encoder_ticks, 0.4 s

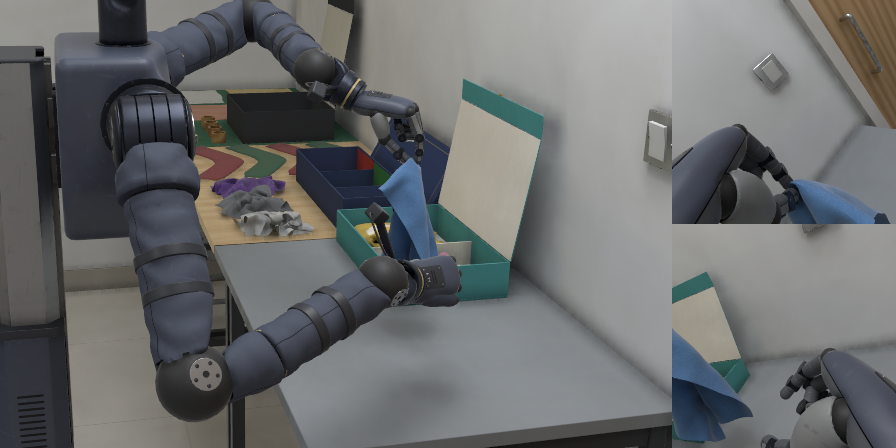R joints 1 38 -14 117 65 -36 37, 496 -127 972, 12 86 -50, 99 -5 14, 25, tips 15 19 124, 15 75 125, 6 44 74, -10 40 66, -21 39 60. L joints 108 41 -105 127 38 -56 82, 521 35 1127, 36 -17 -92, -82 42 -40, 0, tips 16 -41 123, 17 -56 124, 6 -45 63, -10 -43 56, -22 -42 51. Torso joints 742. Base. Camera -38 -1567 1556, 25 92 -31, 97 -25 2
2063,2480,1894,3379,2791,1636,2466,25,15,19,124,15,75,125,6,44,74,-10,40,66,-21,39,60,3277,2516,853,3497,2479,1410,2980,0,16,-41,123,17,-56,124,6,-45,63,-10,-43,56,-22,-42,51,742,0,0,2048

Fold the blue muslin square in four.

2057,2462,1887,3364,2810,1645,2474,25,15,19,124,15,75,125,6,44,74,-10,40,65,-21,39,60,3306,2561,837,3466,2573,1568,2827,0,16,-50,119,18,-46,121,6,-45,63,-10,-44,55,-22,-42,52,742,0,0,2048
